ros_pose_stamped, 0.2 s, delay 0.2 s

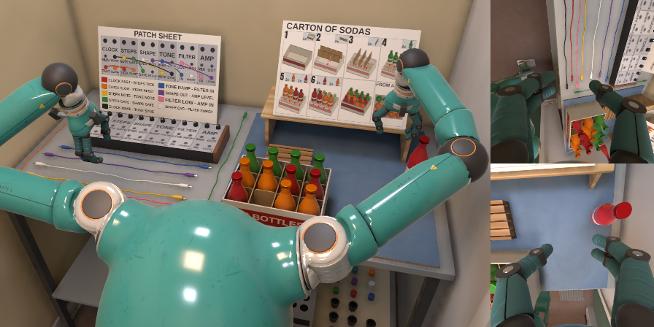R 597 -377 228, 21 0 -98, 1 -100 0, 57, tips 0 -38 145, 12 37 147, -12 36 146. L 292 352 278, 28 -2 -96, 96 -4 28, 49, tips 0 34 145, 12 -32 147, -12 -33 146. Base. Camera -500 -234 955, 75 20 -63, 24 -97 -2
right_pose: {position: {x: 0.5969, y: -0.3768, z: 0.2284}, orientation: {x: 0.994, y: 0.004, z: 0.106, w: 0.000}}
right_gripper: {position: 0.0571}
right_thumb: {thumb_x: 0.0000, thumb_y: -0.0375, thumb_z: 0.1452}
right_index: {index_x: 0.0115, index_y: 0.0368, index_z: 0.1466}
right_middle: {middle_x: -0.0115, middle_y: 0.0365, middle_z: 0.1464}
left_pose: {position: {x: 0.2925, y: 0.3524, z: 0.2778}, orientation: {x: 0.715, y: 0.685, z: 0.096, w: 0.106}}
left_gripper: {position: 0.0494}
left_thumb: {thumb_x: 0.0000, thumb_y: 0.0338, thumb_z: 0.1454}
left_index: {index_x: 0.0115, index_y: -0.0324, index_z: 0.1466}
left_middle: {middle_x: -0.0115, middle_y: -0.0329, middle_z: 0.1464}
base: {forward: 0.0000, left: 0.0000, turn_left: 0.000}

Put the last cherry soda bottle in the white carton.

right_pose: {position: {x: 0.6425, y: -0.4568, z: 0.2234}, orientation: {x: 0.992, y: 0.004, z: 0.125, w: 0.002}}
right_gripper: {position: 0.0577}
right_thumb: {thumb_x: 0.0000, thumb_y: -0.0378, thumb_z: 0.1452}
right_index: {index_x: 0.0115, index_y: 0.0364, index_z: 0.1468}
right_middle: {middle_x: -0.0115, middle_y: 0.0377, middle_z: 0.1463}
left_pose: {position: {x: 0.2924, y: 0.3526, z: 0.2776}, orientation: {x: 0.715, y: 0.685, z: 0.096, w: 0.106}}
left_gripper: {position: 0.0497}
left_thumb: {thumb_x: 0.0000, thumb_y: 0.0339, thumb_z: 0.1454}
left_index: {index_x: 0.0115, index_y: -0.0325, index_z: 0.1463}
left_middle: {middle_x: -0.0115, middle_y: -0.0330, middle_z: 0.1463}
base: {forward: 0.0000, left: 0.0001, turn_left: 0.000}
